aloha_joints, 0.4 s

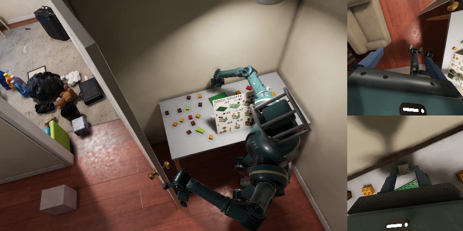R joints 84 72 -125 55 -81 48 -118, 395 -690 57, 6 -25 -97, -97 -24 1, 48. L joints -22 133 35 84 129 -98 19, 431 367 491, 0 0 -100, 0 -100 0, 110. Torso joints 429. Base. Camera 271 639 1625, 23 -52 -82, -97 -21 -14
[-0.378, 2.327, 0.605, 1.471, 2.256, -1.716, 0.325, 1.00, 1.458, 1.253, -2.187, 0.959, -1.415, 0.837, -2.059, 0.44, 0.429, 0.000, 0.000, 0.000]

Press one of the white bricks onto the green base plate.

[-0.377, 2.327, 0.605, 1.472, 2.256, -1.716, 0.326, 1.00, 1.400, 1.213, -2.181, 0.923, -1.383, 0.801, -2.056, 0.44, 0.429, 0.000, 0.000, 0.000]
